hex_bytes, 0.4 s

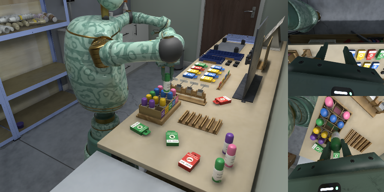R 111 479 1078, 1 100 1, 97 -1 24, 31. L 128 507 1565, 0 100 2, 71 -2 71, 50. Base. Camera 697, -1 48 88, 100 2 0

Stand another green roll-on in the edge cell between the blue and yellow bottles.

81E8088EC80F7E7800C438008008008008008008C8800800800
